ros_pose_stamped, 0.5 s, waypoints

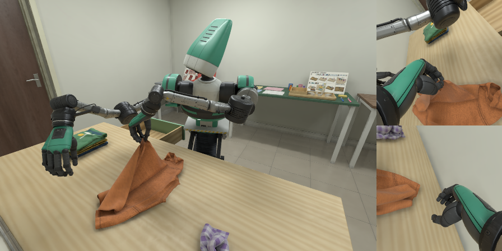R 676 -372 937, 0 0 -100, 91 42 0, 39, tips 15 20 125, 21 74 125, 4 74 126, -12 75 122, -28 76 109. L 443 -219 945, 0 10 -99, 10 99 10, 0, tips 15 -44 123, 21 -56 126, 4 -54 124, -13 -50 122, -27 -52 109. Base. Camera 1063 119 1286, -90 -21 -38, -22 98 -1
right_pose: {position: {x: 0.6764, y: -0.3716, z: 0.9366}, orientation: {x: -0.538, y: -0.843, z: 0.000, w: 0.002}}
right_gripper: {position: 0.0393}
right_thumb: {thumb_x: 0.0146, thumb_y: 0.0198, thumb_z: 0.1246}
right_index: {index_x: 0.0208, index_y: 0.0742, index_z: 0.1252}
right_middle: {middle_x: 0.0038, middle_y: 0.0740, middle_z: 0.1256}
right_ring: {ring_x: -0.0123, ring_y: 0.0750, ring_z: 0.1217}
right_little: {little_x: -0.0278, little_y: 0.0765, little_z: 0.1092}
left_pose: {position: {x: 0.4434, y: -0.2187, z: 0.9455}, orientation: {x: -0.051, y: -0.997, z: -0.050, w: 0.003}}
left_gripper: {position: 0.0000}
left_thumb: {thumb_x: 0.0155, thumb_y: -0.0437, thumb_z: 0.1226}
left_index: {index_x: 0.0210, index_y: -0.0562, index_z: 0.1255}
left_middle: {middle_x: 0.0036, middle_y: -0.0541, middle_z: 0.1245}
left_ring: {ring_x: -0.0126, ring_y: -0.0502, ring_z: 0.1220}
left_little: {little_x: -0.0274, little_y: -0.0517, little_z: 0.1094}
base: {forward: 0.0000, left: 0.0000, turn_left: 0.000}

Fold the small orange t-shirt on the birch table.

right_pose: {position: {x: 0.6762, y: -0.3743, z: 0.9356}, orientation: {x: -0.538, y: -0.843, z: -0.001, w: 0.003}}
right_gripper: {position: 0.0390}
right_thumb: {thumb_x: 0.0147, thumb_y: 0.0195, thumb_z: 0.1246}
right_index: {index_x: 0.0208, index_y: 0.0737, index_z: 0.1251}
right_ring: {ring_x: -0.0122, ring_y: 0.0753, ring_z: 0.1217}
right_little: {little_x: -0.0278, little_y: 0.0766, little_z: 0.1092}
left_pose: {position: {x: 0.4430, y: -0.2211, z: 0.9450}, orientation: {x: -0.051, y: -0.997, z: -0.052, w: 0.003}}
left_thumb: {thumb_x: 0.0168, thumb_y: -0.0545, thumb_z: 0.1184}
left_index: {index_x: 0.0205, index_y: -0.0463, index_z: 0.1224}
left_middle: {middle_x: 0.0039, middle_y: -0.0508, middle_z: 0.1228}
left_ring: {ring_x: -0.0125, ring_y: -0.0508, ring_z: 0.1219}
left_little: {little_x: -0.0273, little_y: -0.0517, little_z: 0.1094}
base: {forward: -0.0052, left: -0.0348, turn_left: -0.165}
